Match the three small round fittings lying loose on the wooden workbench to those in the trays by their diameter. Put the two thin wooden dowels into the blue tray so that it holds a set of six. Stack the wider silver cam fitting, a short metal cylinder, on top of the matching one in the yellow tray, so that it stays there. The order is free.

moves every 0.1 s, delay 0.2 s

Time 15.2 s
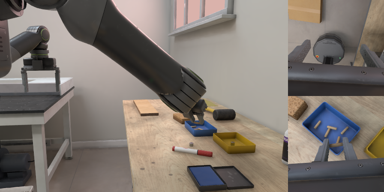C509 R557567493541574554580500439029e521518391 L399534488500600500599500512110e373506424

R512511516
R508516511
R503519504
R499516499
R499510497500500500510
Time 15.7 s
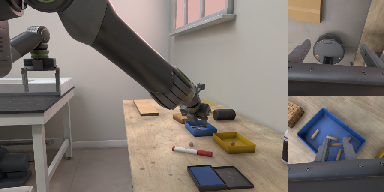C509 R562574500541574553580500439029e516518402 L399534488500600500599500512110e373506424

R498505497500501500509
hold
R499504498499500501500
hold
R500501499
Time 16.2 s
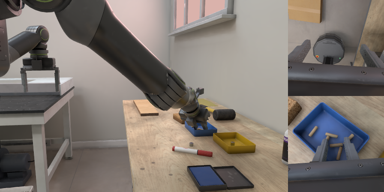C509 R561578500541574553579500439038e513519404 L398534488500600500599500512110e373506424

hold
hold
hold
hold
R499489498
R498478496
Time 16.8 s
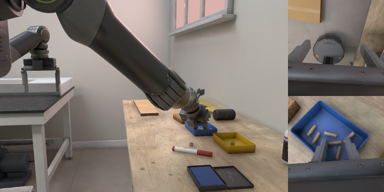C509 R562578500541574553579500439038e513519404 L399534488500600500599500512110e373506424

R494467488500501500500
R488466476500502501496
R482476464499502501500
R478490455499503501500
R477500453499504501500
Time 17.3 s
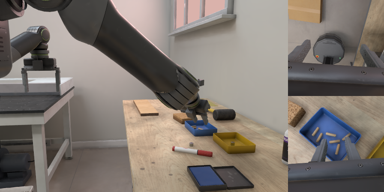C509 R560567496541574552578500438038e521517395 L399534488500600500599500512110e373506424

R477506454498504501500
R479516458498503502500
R482524463499503502500
R486524472
R490518481
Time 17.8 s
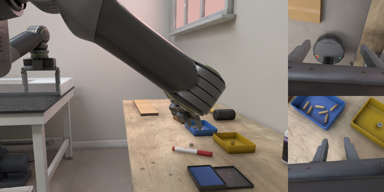C509 R548568471543577548575500433034e527515372 L399534488500600500599500512110e373506424

R495510490
hold
R499499499
hold
R499499499500500500492
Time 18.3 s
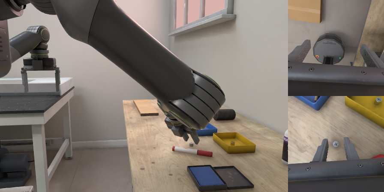C509 R544577463543577547573500432034e524519365 L399534488500600500599500512110e373506424

R500502500
R500505501
R500506501
R500504500
R500501499
hold
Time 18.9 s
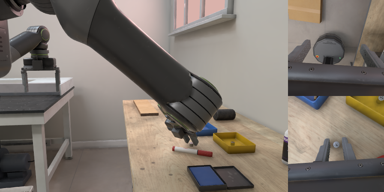C509 R545579464543577547573500432026e523521366 L399534488500600500599500512110e373506424

R499499499500500500483
hold
hold
hold
hold
hold
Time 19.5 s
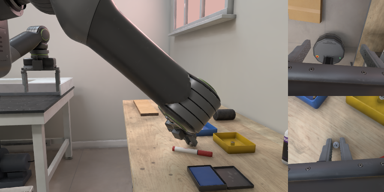C509 R545580464543577547573500432013e522521366 L399534488500600500599500512110e373506424

R499498499500500499496
R499498499500500499504
hold
R499499498
hold
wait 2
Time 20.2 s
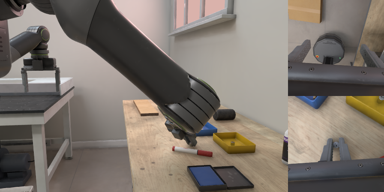C509 R545580464543577547573500432013e522522366 L399534488500600500599500512110e373506424

R503491498
R509483497
R517474494
R525470492
R534476490
R540486489
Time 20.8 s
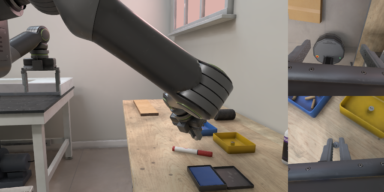C509 R551571462544577547573500432013e528515365 L399534488500600500599500512110e373506424

R542495488500501500500
R540501489
R531504490
R521503493
R510501495
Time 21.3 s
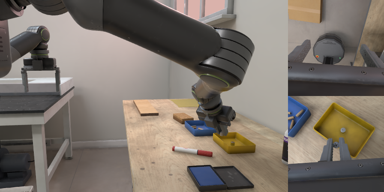C509 R573568458543577546573500431013e536499364 L399534488500600500599500512110e373506424

hold
hold
hold
hold
hold
R503501504
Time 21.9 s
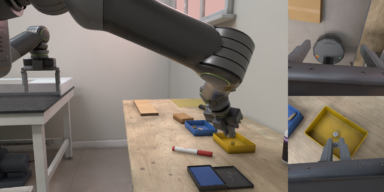C509 R577569456544577546573500431013e537499364 L399534488500600500599500512110e373506424

R508503509
R511505512
R511506512
R508508508
R504510504501500500500
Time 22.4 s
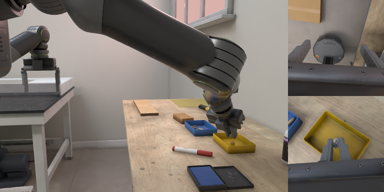C509 R581572462543577546573500432013e534504371 L399534488500600500599500512110e373506424

R501508500
R499504498
hold
hold
hold
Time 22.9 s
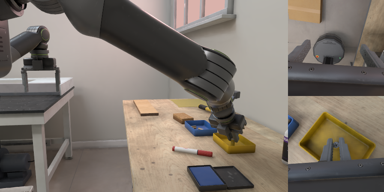C509 R583576463543577547573500432013e532508373 L399534488500600500599500512110e373506424

R499499499500500500517
hold
hold
hold
hold
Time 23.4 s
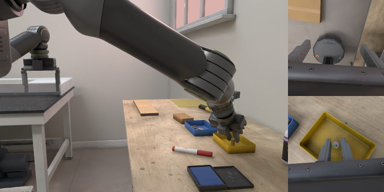C509 R583576463543577547573500432027e532508373 L399534488500600500599500512110e373506424

hold
R498493498
R497486497
R494476493
R490467488
R485463483500500500530
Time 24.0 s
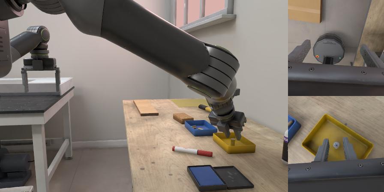C509 R582570462543577547573500432030e534503371 L399534488500600500599500512110e373506424

R480463479
R479464477
R479466478
R481471481
R486478485
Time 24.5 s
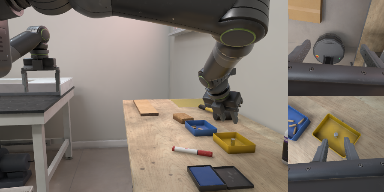C509 R574553453544577547573500432041e542480362 L399534488500600500599500512110e373506424

R490487490
R494494494
R498496496
hold
hold
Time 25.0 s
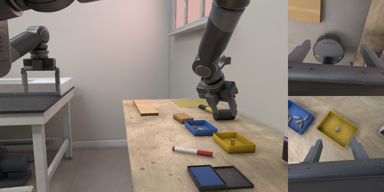C509 R568546448543577547573500432060e543452369 L398534488500600500599500512110e373506424

hold
hold
hold
hold
hold
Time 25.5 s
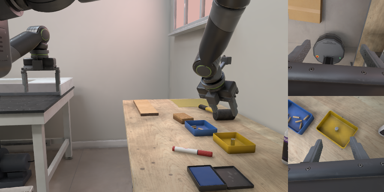C509 R568546448543577546573500432060e543452370 L399534488500600500599500512110e373506424

hold
hold
hold
hold
hold
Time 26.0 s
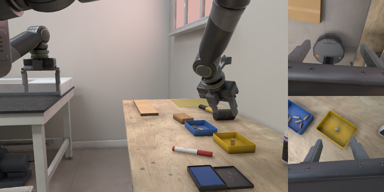C509 R568546448543577546573500432060e543452370 L399534488500600500599500512110e373506424

hold
